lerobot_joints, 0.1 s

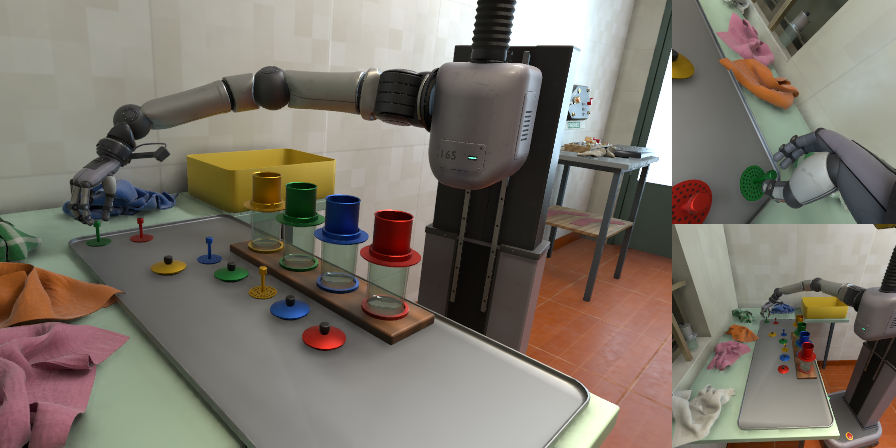R joints 102 75 54 52 -38 -43 -54, 509 -548 58, 6 1 -100, 99 16 6, 23, tips 13 21 105, 20 57 105, 5 58 105, -8 34 56. Torso joints 750. Base. Camera 910 288 327, -78 -55 -30, -59 81 6
{"j1.pos": 102.4, "j2.pos": 75.4, "j3.pos": 53.6, "j4.pos": 52.4, "j5.pos": -38.5, "j6.pos": -43.3, "j7.pos": -54.4, "grip.pos": 29, "thumb_x.pos": 12.6, "thumb_y.pos": 21.5, "thumb_z.pos": 104.6, "index_x.pos": 20.2, "index_y.pos": 56.9, "index_z.pos": 105.2, "middle_x.pos": 5.3, "middle_y.pos": 57.6, "middle_z.pos": 105.1, "ring_x.pos": -8.4, "ring_y.pos": 33.8, "ring_z.pos": 55.9, "t1.pos": 750.4, "forward.pos": 0.0, "left.pos": 0.0, "turn_left.pos": 0.0}

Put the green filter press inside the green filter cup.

{"j1.pos": 100.3, "j2.pos": 74.5, "j3.pos": 53.9, "j4.pos": 51.1, "j5.pos": -36.4, "j6.pos": -42.5, "j7.pos": -55.8, "grip.pos": 29, "thumb_x.pos": 12.8, "thumb_y.pos": 21.5, "thumb_z.pos": 104.7, "index_x.pos": 20.3, "index_y.pos": 57.1, "index_z.pos": 105.3, "middle_x.pos": 5.3, "middle_y.pos": 57.3, "middle_z.pos": 105.2, "ring_x.pos": -8.4, "ring_y.pos": 33.8, "ring_z.pos": 56.2, "t1.pos": 750.4, "forward.pos": -0.1, "left.pos": 0.1, "turn_left.pos": 0.0}
